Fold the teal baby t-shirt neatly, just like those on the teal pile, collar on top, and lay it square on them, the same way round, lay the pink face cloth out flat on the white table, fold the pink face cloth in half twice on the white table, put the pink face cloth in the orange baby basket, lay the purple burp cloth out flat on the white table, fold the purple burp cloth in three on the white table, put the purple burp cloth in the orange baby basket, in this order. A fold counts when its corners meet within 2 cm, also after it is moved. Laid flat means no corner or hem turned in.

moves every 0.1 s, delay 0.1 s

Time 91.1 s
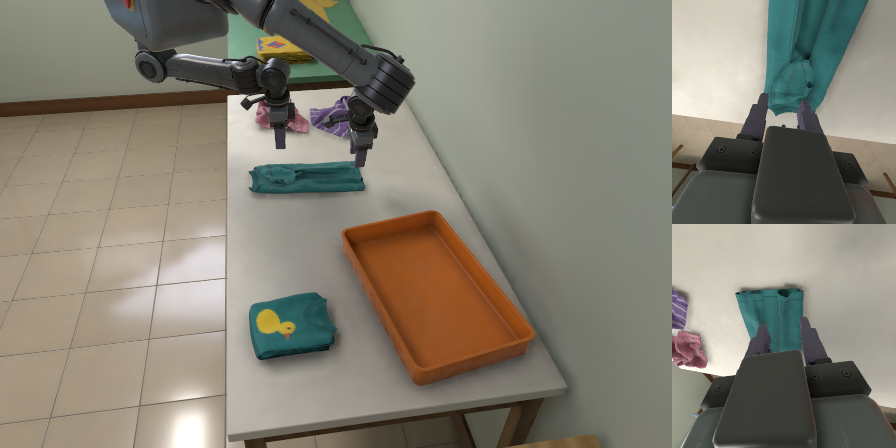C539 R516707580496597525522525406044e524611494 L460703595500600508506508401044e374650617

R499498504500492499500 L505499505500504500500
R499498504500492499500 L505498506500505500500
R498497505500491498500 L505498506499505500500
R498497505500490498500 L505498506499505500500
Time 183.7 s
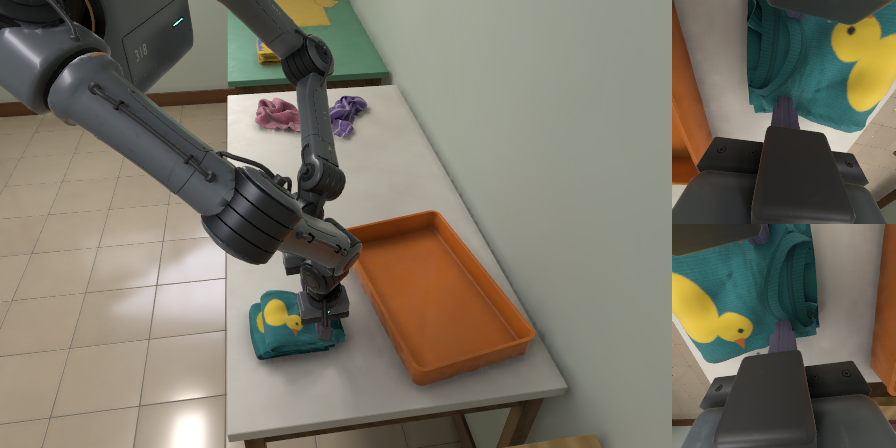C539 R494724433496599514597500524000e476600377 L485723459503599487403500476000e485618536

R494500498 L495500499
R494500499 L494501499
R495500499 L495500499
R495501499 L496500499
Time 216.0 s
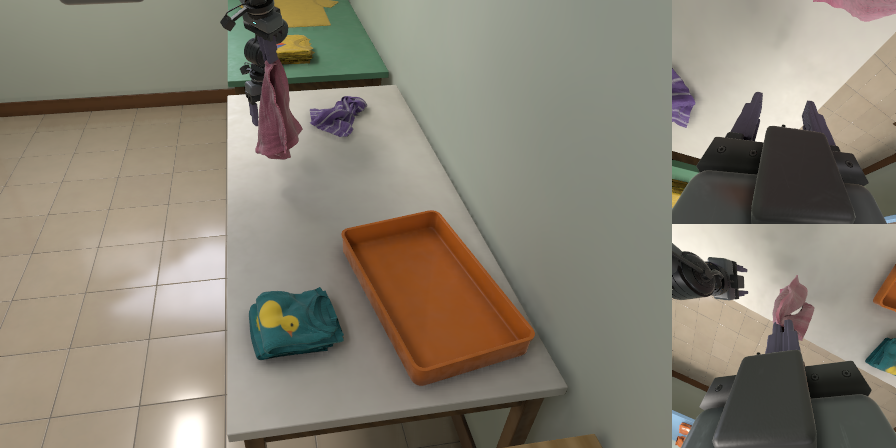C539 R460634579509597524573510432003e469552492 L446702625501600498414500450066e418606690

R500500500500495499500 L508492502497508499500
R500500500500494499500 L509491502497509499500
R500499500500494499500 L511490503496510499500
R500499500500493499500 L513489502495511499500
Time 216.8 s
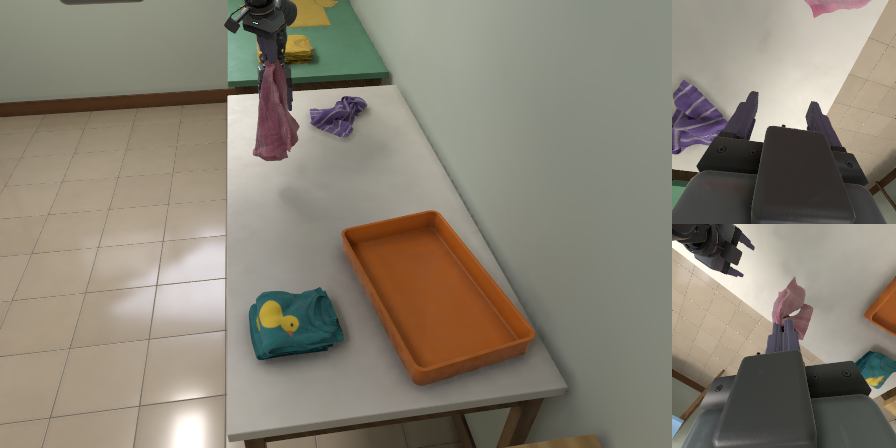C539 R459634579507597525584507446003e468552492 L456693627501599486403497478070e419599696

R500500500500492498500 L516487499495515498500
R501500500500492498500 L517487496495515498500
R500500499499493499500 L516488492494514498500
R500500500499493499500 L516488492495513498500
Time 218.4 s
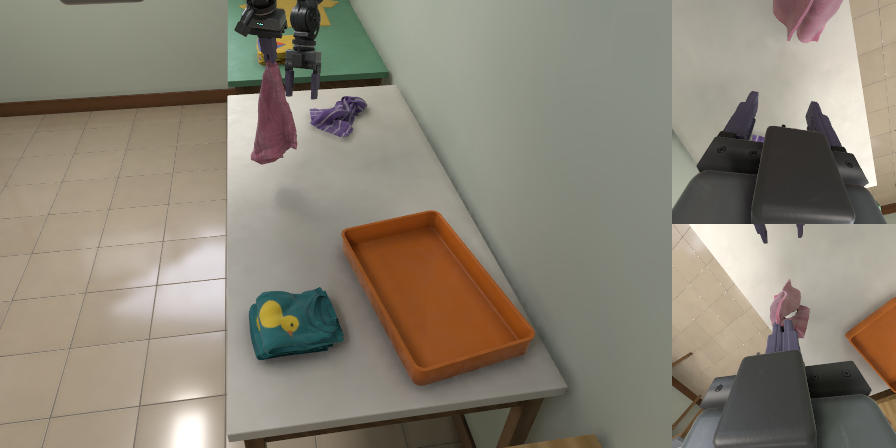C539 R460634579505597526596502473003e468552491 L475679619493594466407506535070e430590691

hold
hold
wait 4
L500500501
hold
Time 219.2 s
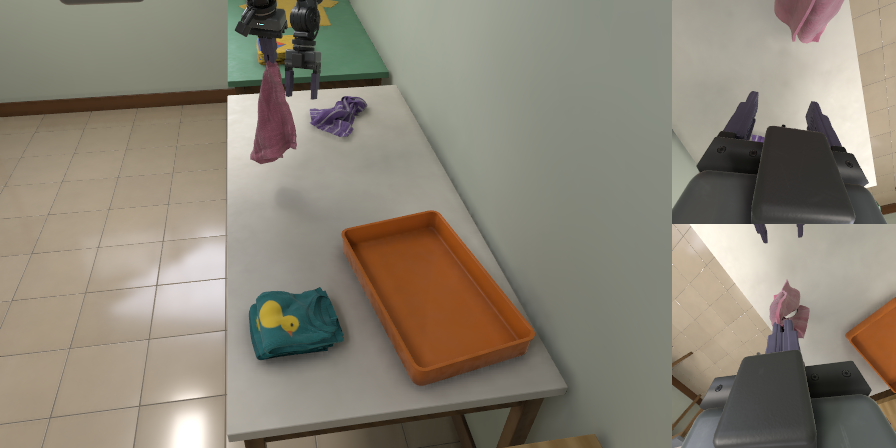C539 R460634579505597526596502473003e468552491 L475679619493594466407506535070e430590691

hold
hold
hold
hold
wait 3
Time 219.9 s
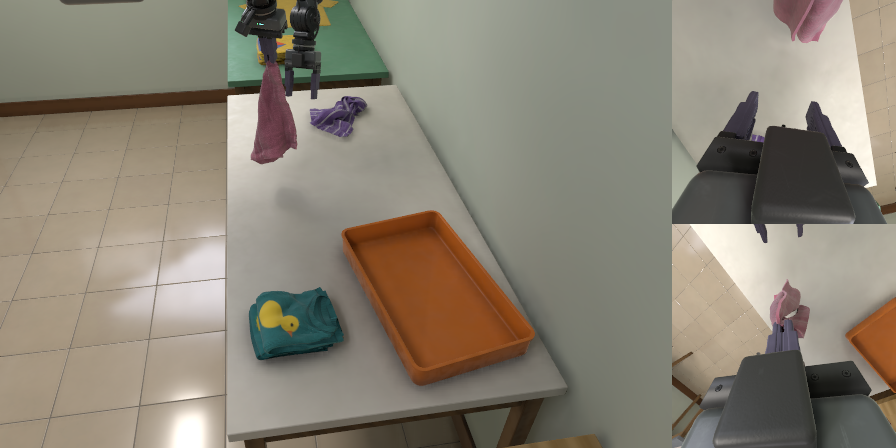C539 R460634579505597526596502473003e468552491 L475679619493594466407506535070e430590691

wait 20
L498500498500497500477
L497500497500495500500
L496501496499494501500
L495500495498492501500e495501505
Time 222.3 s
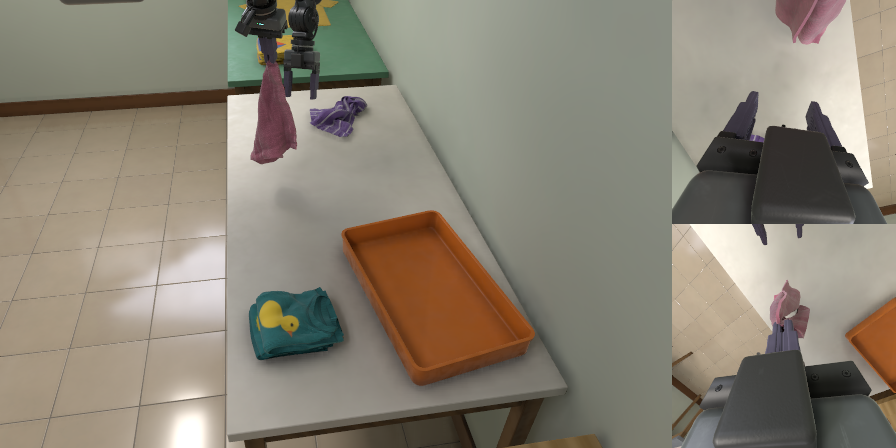C539 R460634579505597526596502473003e468552491 L474679618495594466405506531066e429591692

L493501494498489501500
L491501493498487501500
L490501491498485501500
L490501490498484501500
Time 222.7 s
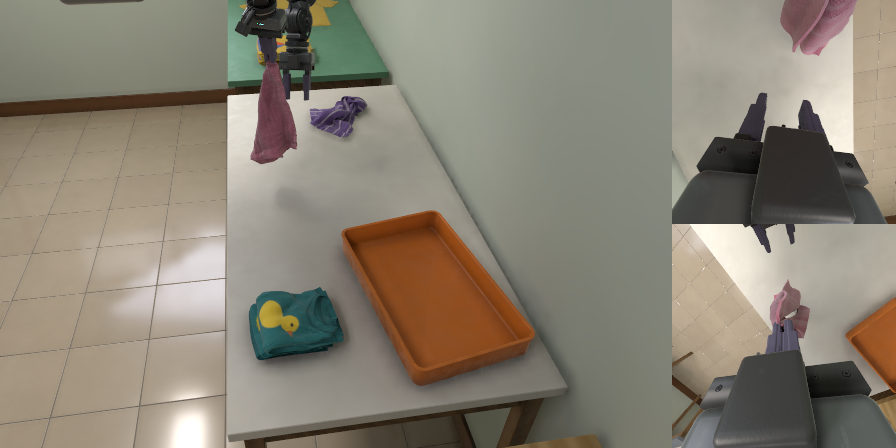C539 R460634579505597526596502473003e468552491 L471679616499593463401505516047e426593694

L490501490498483502500
L490501491498483502500
L491501491498485501500
L491501492498486501500
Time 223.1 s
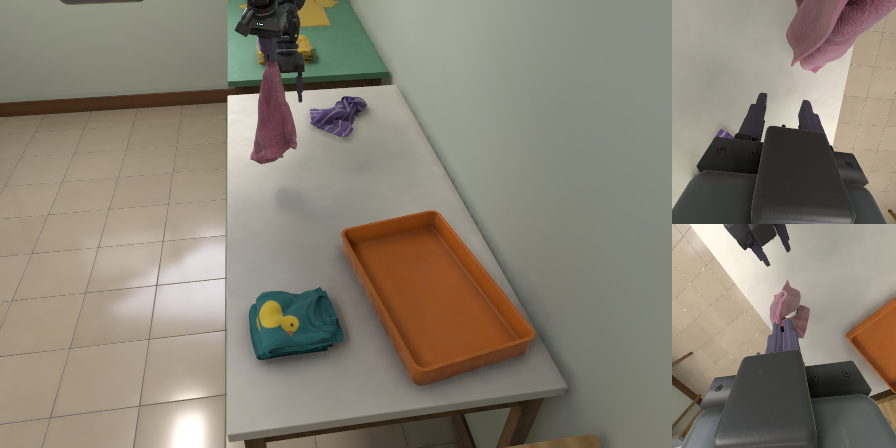C539 R460634579505597526596502473003e468552491 L467680611506592461401502490047e420597697

L493501494498488501500
L495500495498491501500
L496500496499494500500
L496501497499495500500
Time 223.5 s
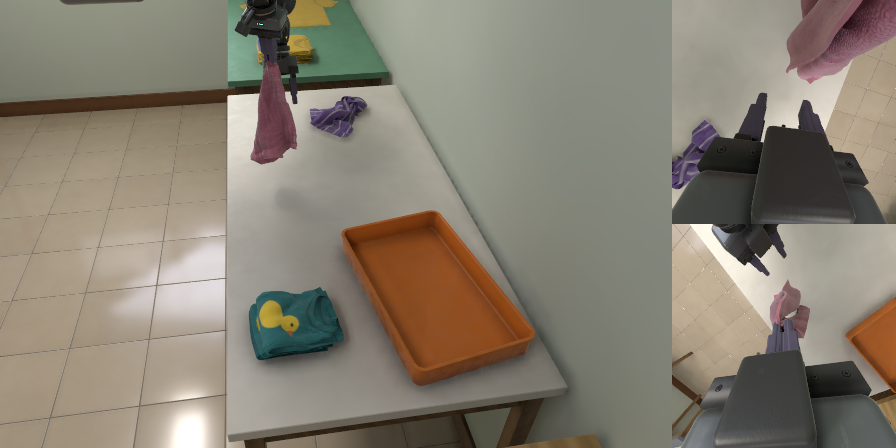C539 R460634579505597526596502473003e468552491 L463680608513591460404500471047e416600698

hold
hold
hold
L501500499498501500492
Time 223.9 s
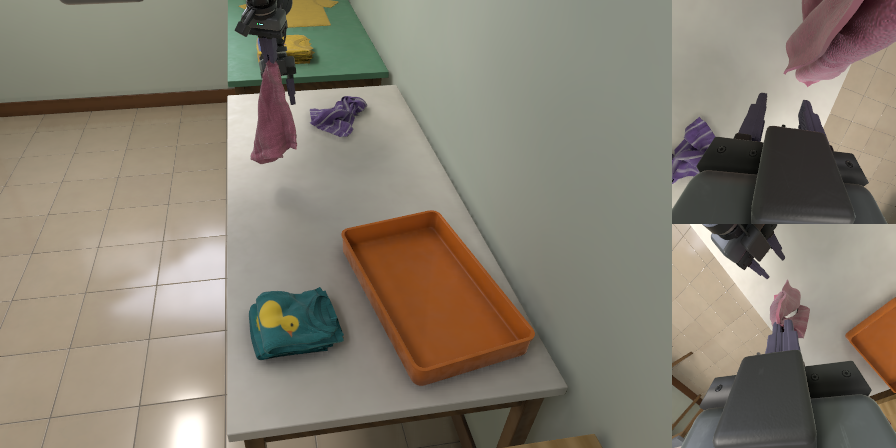C539 R460634579505597526596502473003e468552491 L462680608514590460405500467047e415601698

L502500497496502499500
L503501496494503498500
L504501495492503498500
L505502493490504498500
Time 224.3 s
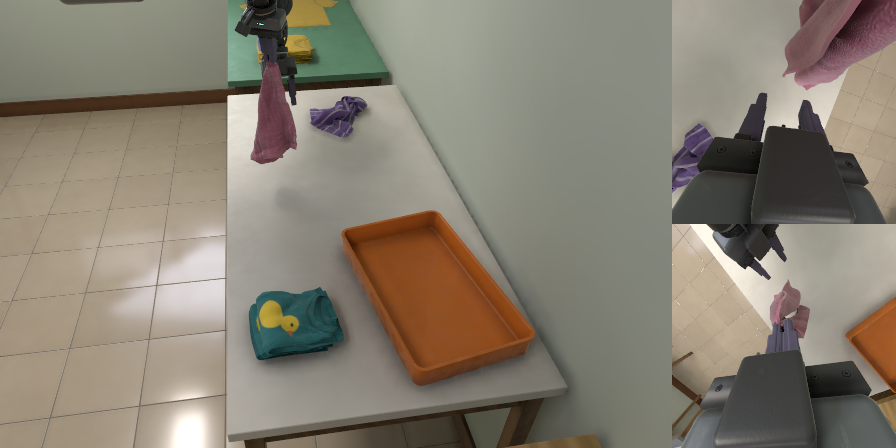C539 R460634579505597526596502473003e468552491 L463680607514588454405500470047e413601699

L505502491488505497500
L504503489486506496500
L503504488485506495500
L503506488488505497500
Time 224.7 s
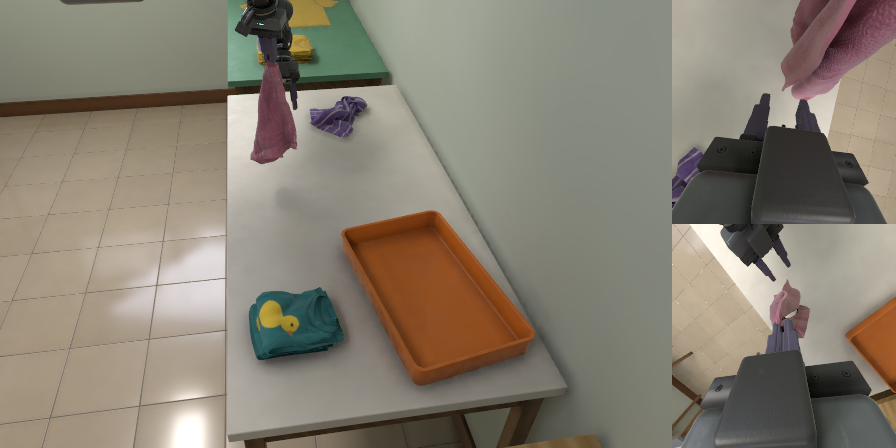C539 R460634579505597526596502473003e468552491 L465681603513578438403499478039e410603700

L502507488491504498500
L501508488493503499500
L500509489495503499500
L500508491496502499500
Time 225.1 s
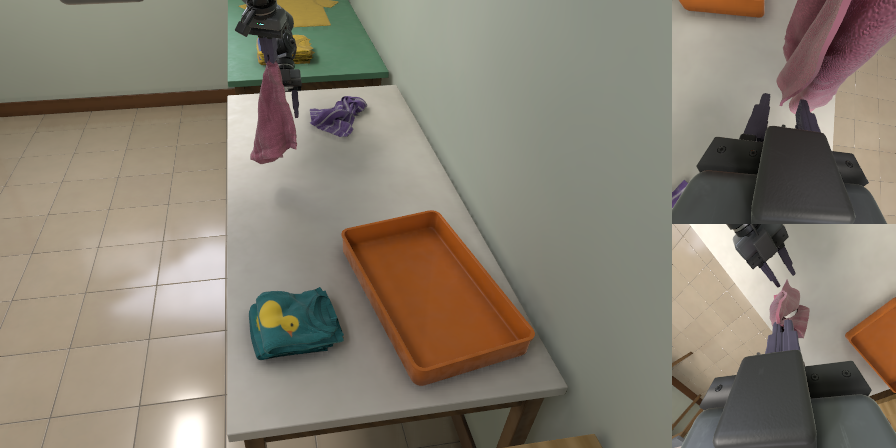C539 R460634579505597526596502473003e468552491 L466684597511567427401500484039e409607697

L501507492496501499500
L500506494497501500500
L500504495498502500500
hold
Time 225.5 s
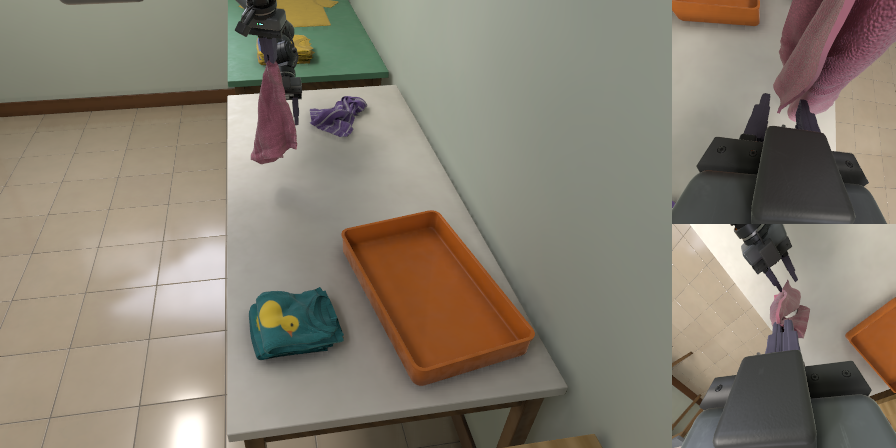C539 R460634579505597526596502473003e468552491 L466688594510562422401500487039e410610693

L500500500
hold
hold
L500500500500500500492
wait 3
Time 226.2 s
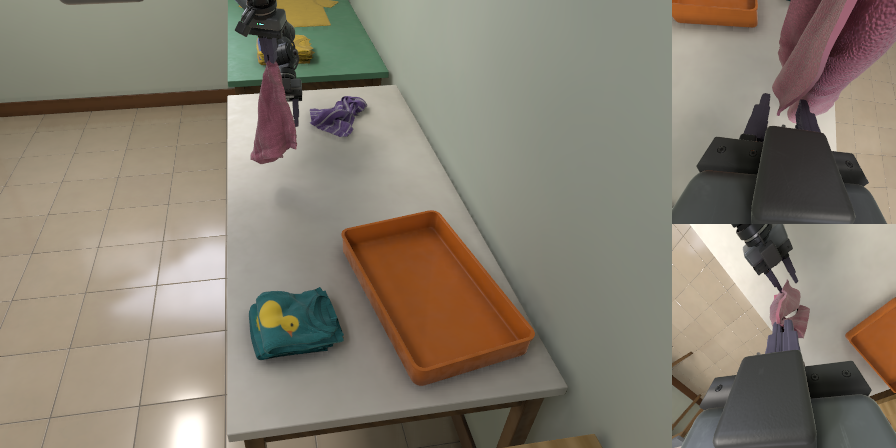C539 R460634579505597526596502473003e468552491 L466688593509562422401500488039e410610693

hold
L500500500500500500492
hold
L500500500500500500492
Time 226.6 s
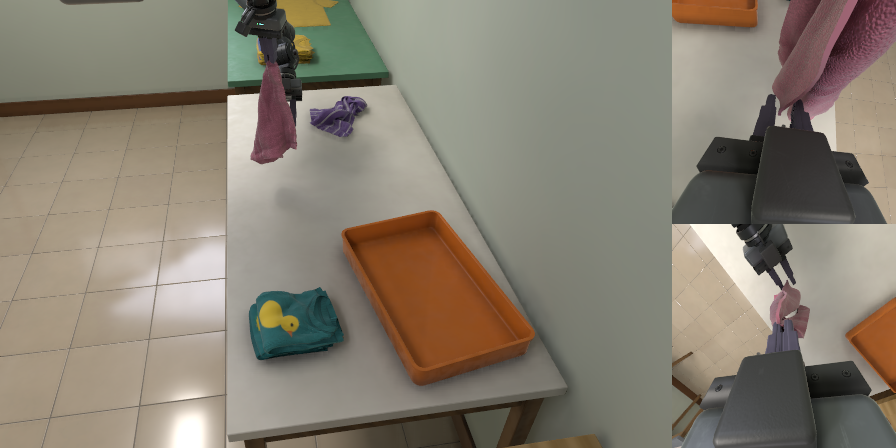C539 R460634579505597526596502473003e468552491 L466688593509562422401500488023e410610693

hold
L500500500500500500494
hold
L500500500500500500497
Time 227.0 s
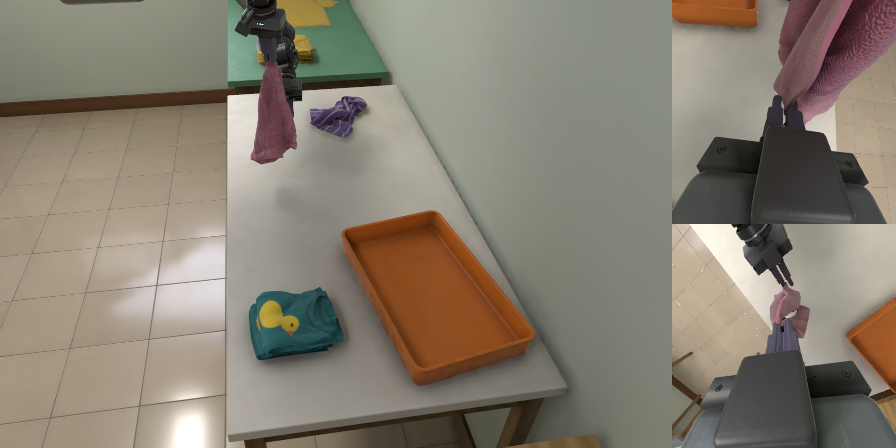C539 R460634579505597526596502473003e468552491 L466688593509562422401500488008e410610693

hold
L500500500500500500497
hold
hold
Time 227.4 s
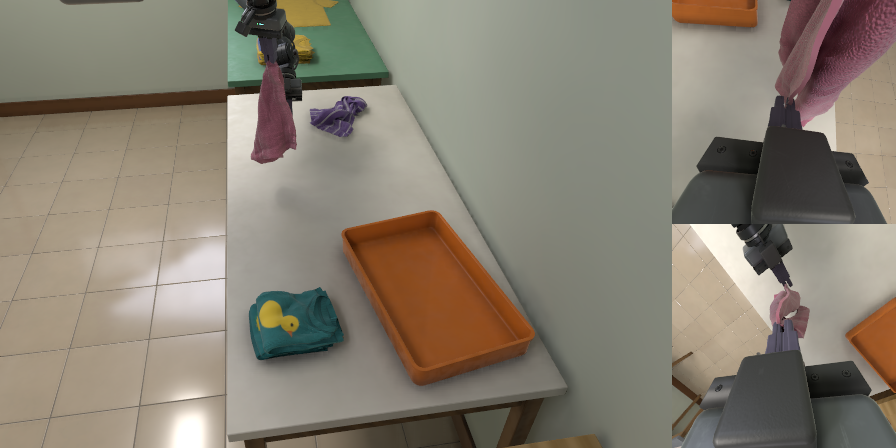C539 R460634579505597526596502473003e468552491 L466688593509562422401500488003e410610693

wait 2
R500501497 L499497503502499500500
R500503494499501500500 L498494506504499500500e501492508
R499505492499503501500 L497492509505500501500
R500506491499503501500e497500494 L496490510506500501500e502494506
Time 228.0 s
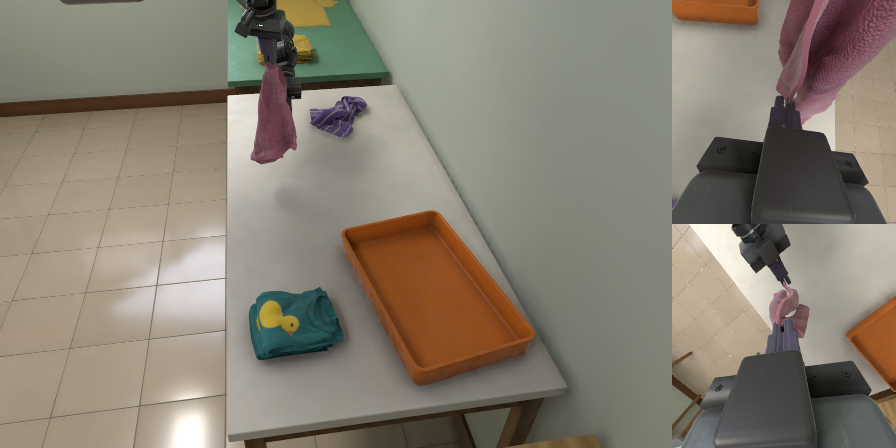C539 R460634578505597525596502472003e468553490 L466687595510564424401500487003e410608694

R500507489499503501500e496500492 L495488512508499501500e499490511
R500508487499504501500 L493486514509499501500e501486512
R500510485499505502500 L492483515511499502500
R499511483499506502500 L491481515513499502500
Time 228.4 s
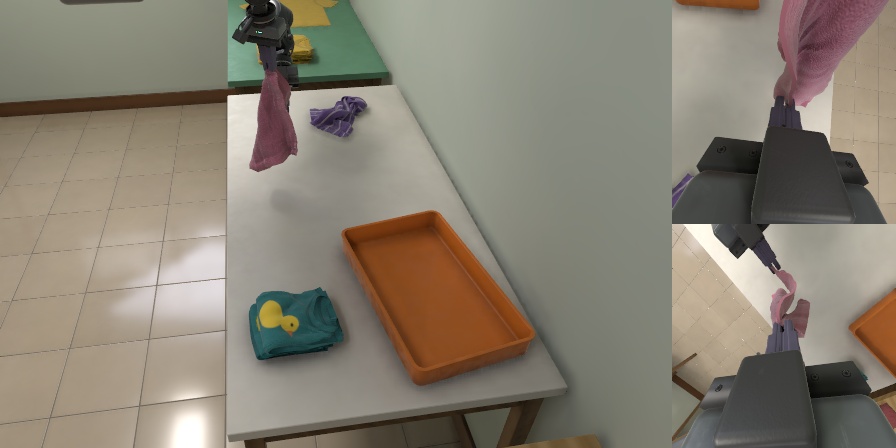C539 R459638573505597523594503467003e466553486 L463681600510573432401500486003e410603699

R499513482498506502500 L490478514514499502500
R498514482498506502500 L489477511515499503500
R498514482498507502500 L488477509516500503500
R498513483497507502500 L487477506517500503500
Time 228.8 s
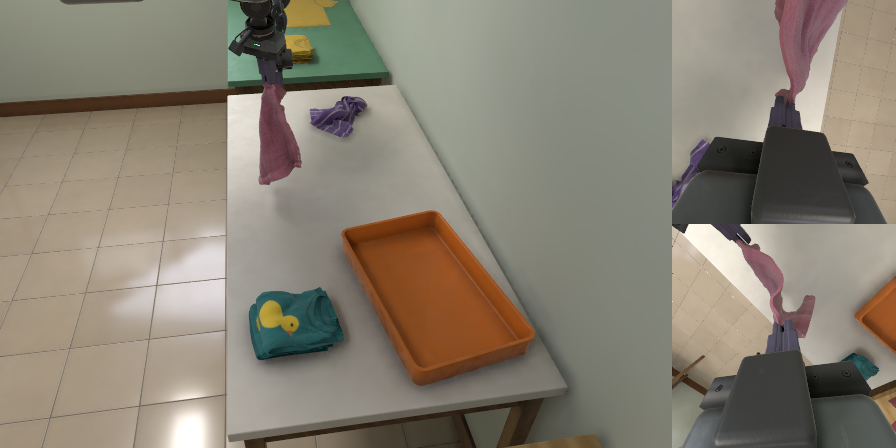C539 R459643565504598521591506458003e463557480 L459672606508585449401500484003e413597702

R498513485497507502500 L487477505517500503500
R498512487498507502500 L488478504516500503500e534479482
R498511489498506502500 L489481503514500503500e534474482
R498509491498505502500 L490484502512500502500e531473481
